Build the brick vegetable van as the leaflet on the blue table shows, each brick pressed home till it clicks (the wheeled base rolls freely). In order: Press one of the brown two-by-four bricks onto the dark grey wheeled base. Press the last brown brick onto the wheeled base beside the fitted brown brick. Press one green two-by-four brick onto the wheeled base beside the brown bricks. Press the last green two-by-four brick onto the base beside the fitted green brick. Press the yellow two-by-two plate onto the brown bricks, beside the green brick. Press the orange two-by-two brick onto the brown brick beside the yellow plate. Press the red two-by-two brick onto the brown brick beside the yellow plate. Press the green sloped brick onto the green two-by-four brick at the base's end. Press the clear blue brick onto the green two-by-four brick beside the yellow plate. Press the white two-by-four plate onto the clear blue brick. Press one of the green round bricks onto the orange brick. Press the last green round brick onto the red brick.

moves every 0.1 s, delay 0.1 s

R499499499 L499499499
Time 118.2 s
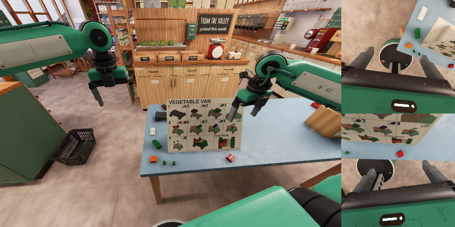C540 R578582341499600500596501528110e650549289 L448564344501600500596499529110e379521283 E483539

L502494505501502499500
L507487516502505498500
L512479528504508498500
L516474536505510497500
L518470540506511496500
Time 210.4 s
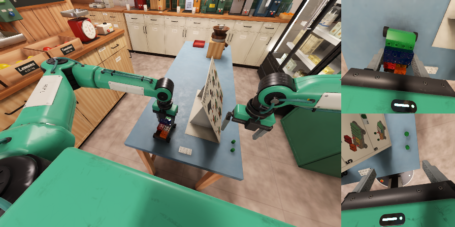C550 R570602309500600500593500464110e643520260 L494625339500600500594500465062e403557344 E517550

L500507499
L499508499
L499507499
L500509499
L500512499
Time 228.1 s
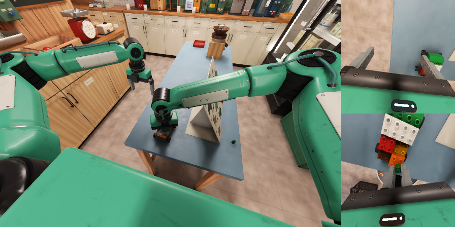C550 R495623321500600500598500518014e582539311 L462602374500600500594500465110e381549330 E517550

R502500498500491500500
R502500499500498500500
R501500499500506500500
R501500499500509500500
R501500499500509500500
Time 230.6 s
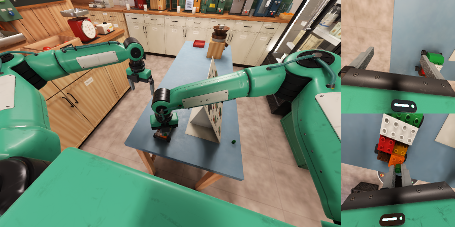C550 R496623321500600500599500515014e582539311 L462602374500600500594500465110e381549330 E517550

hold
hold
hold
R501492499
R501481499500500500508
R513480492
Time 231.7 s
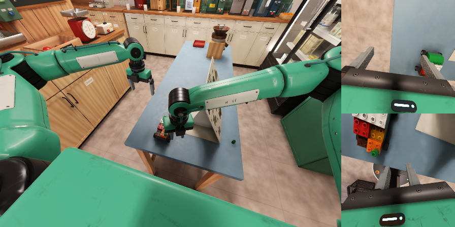C550 R512617312500600500599500516036e599535305 L462601374500600500594500465110e381549330 E517550

R551505482500499500500e548500473
R553506485500499500500e548504469
R553506491e547506466
R553507496499499500500e545505463
R553508502499498499500
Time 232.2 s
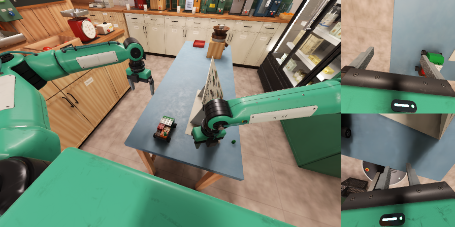C550 R539620304500600501598500519036e625535289 L462602374500600500594500465110e381549330 E517550

R553507508
R551507514500499500500
R550509518500499500500
R548511522e519507474
R546513523501499499500
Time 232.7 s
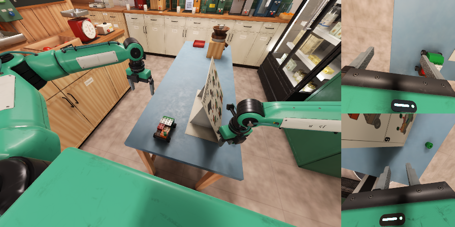C550 R567625309499600500598501521036e644539269 L462602374500600500594500465110e380549330 E517550

R537514520501498499500
R526517513
R514513507
R505506502
hold
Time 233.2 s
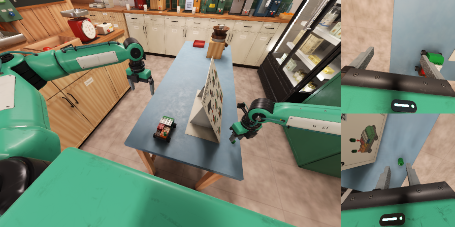C550 R584633318500600500597500523036e649544262 L461602374500600500594500465110e380549330 E517550

hold
hold
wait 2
R499499500
hold
hold
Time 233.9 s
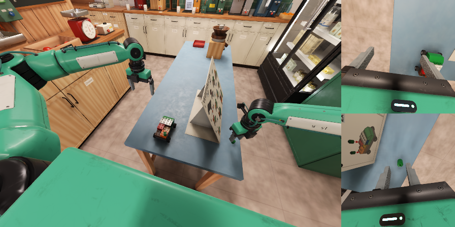C550 R584633318500600500597500523036e649544262 L461602374500600500594500465110e380549330 E517550

hold
R503504498
R505510498
R504513499
R502513499
R500512499
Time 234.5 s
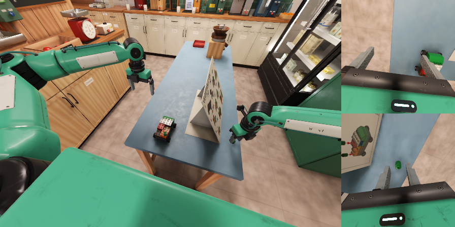C550 R585638318500600500597500523036e649546262 L461602374500600500594500465110e380549330 E517550

R500509499
R500504499
hold
hold
R500499499500500500464
hold
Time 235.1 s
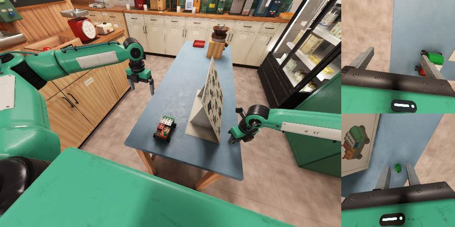C550 R586641318500600500597500523036e649548263 L462602374500600500594500465110e380549330 E517550

hold
hold
R500493499
R500481499e500489498
R492471495e499484498
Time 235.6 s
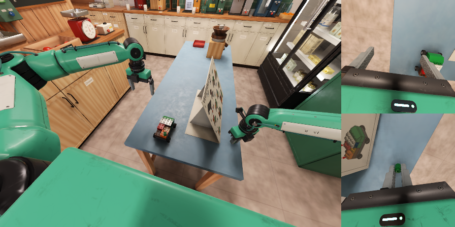C550 R586640318500600500597500523014e649547263 L461602374500600500594500465110e380549330 E517550

R479466487e496483502
R465470479500501500500e491484510
R456479476
R451487476499501500500
R449490479
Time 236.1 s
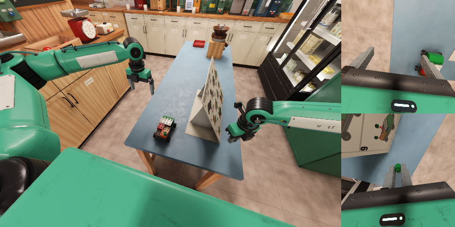C550 R572625311500600501597499522014e646538266 L462601374500600500594500465110e380549330 E517550

R447491483500501501500
R446492487500501501500e463493541
R445492492500501501500e457492542
R444491498500501500500e453494541
R445491505500501500500e452497537
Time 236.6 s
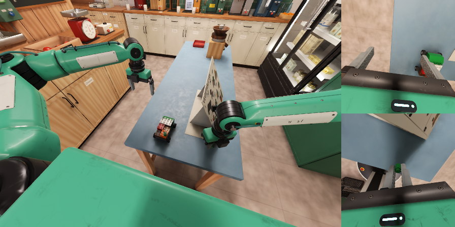C550 R543621304500600500598499520014e628535287 L462602374500600500594500465110e381549330 E517550

R446491511500501501500e452498532
R448491516500501501500e453500528
R450492520500501501500e454502524
R452493525e455502520
R453494529501501501500
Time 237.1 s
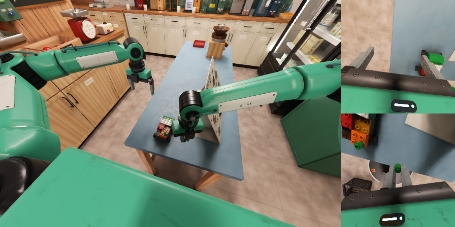C550 R515616311501600499598499518014e601533304 L462602374500600500594500465110e381549330 E517550

R455495532501502500500
R457497534
R463499532501501501500
R473503526
R485504516
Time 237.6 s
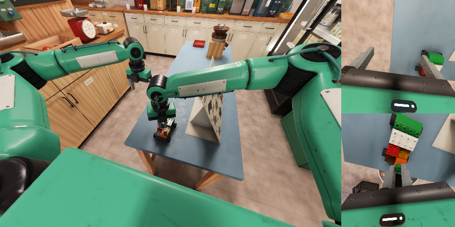C550 R491614328501600499599500516014e578536311 L462601374500600500594500465110e381549330 E517550

R495502507
hold
hold
hold
hold
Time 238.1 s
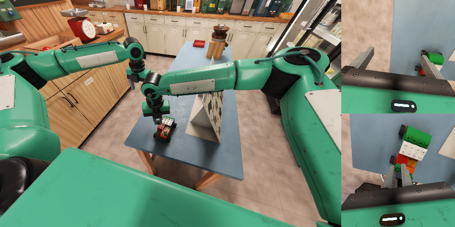C550 R487616333500600500599500516014e574538312 L462601374500600500594500465110e381549330 E517550

hold
R502499498
hold
hold
hold
R501509499
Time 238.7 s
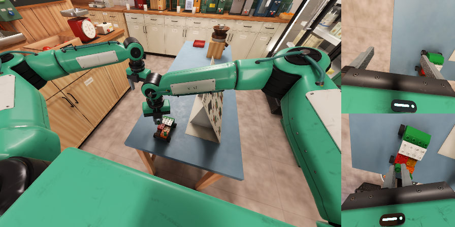C550 R487616333500600500599500516014e574538312 L462601374500600500594500465110e381549330 E517550

R501518500
R501516499
R500506498
R500501498500496500500
R501501499500492500500
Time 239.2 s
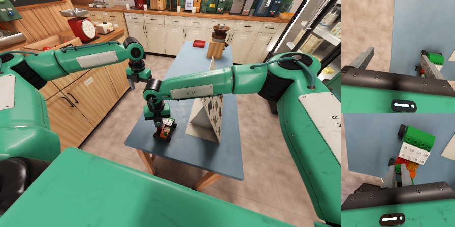C550 R487622333500600500599500516014e574541313 L462601374500600500594500465110e381549330 E517550

R501501500500491500500
R501501500500492500500
R500500500500498500500
R500500499501506500500
R500500499501509500500
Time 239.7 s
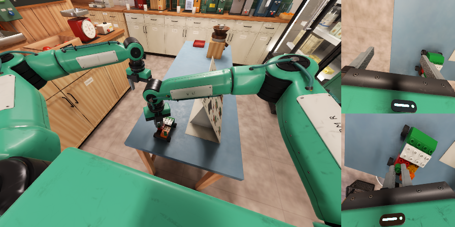C550 R487622333500600500597500526014e574543313 L462601374500600500594500465110e381549330 E517550

R500500499500508500500
R500500499500502500500
R501500499500495501500e500499500
R501501499500491501500
R502501499500491500500
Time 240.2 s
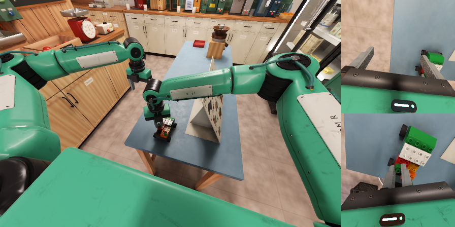C550 R487622333500600500597500523014e573542313 L462601374500600500594500465110e381549330 E517550

R501500499500498500500
R501500499500506500500
R500500499500509500500
R500500498500509500500
R500501498500506500500
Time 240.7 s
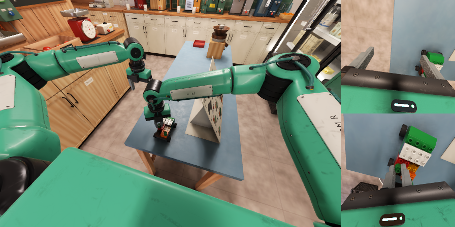C550 R487623333500600500598500519014e573542313 L462602374500600500594500465110e381549330 E517550

R500502499
R501504499
R501505499
hold
hold
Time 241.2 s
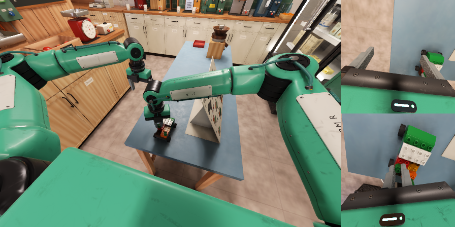C550 R487623333500600500599500515014e573542313 L462601374500600500594500465110e381549330 E517550

R501504499
R501502499
hold
hold
hold
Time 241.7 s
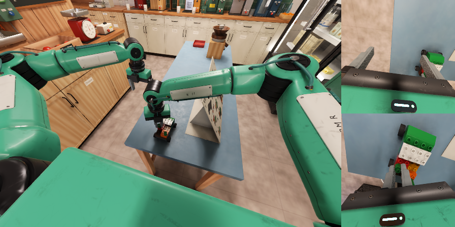C550 R487623333500600500599500515014e573542313 L462602374500600500594500465110e381549330 E517550

R501499499
hold
hold
hold
hold
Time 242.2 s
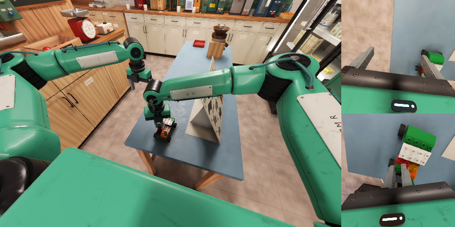C550 R488623333500600500599500515014e573542313 L462601374500600500594500465110e381549330 E517550

R500499499500500500514
hold
hold
hold
R501493498
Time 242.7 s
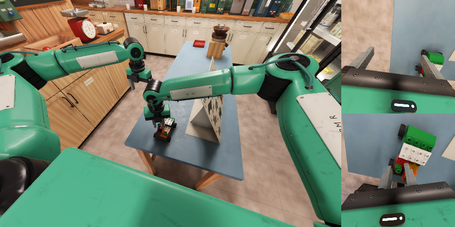C550 R487623333500600500599500515028e573542313 L462601374500600500594500465110e381549330 E517550

R501482498
R502470498501500500540
R504461496501500500540
R508457492500500500540
R512456489500500500540
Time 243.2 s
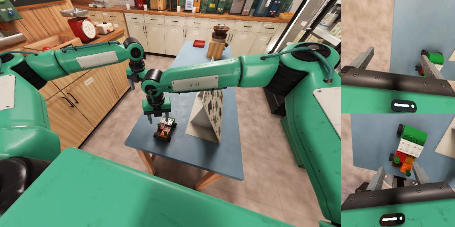C550 R488609332500600500599500515076e575536312 L462602374500600500594500465110e381549330 E517550

R516459485500500500527
R520464481e521478489
R521474479
R520487481
R515496486
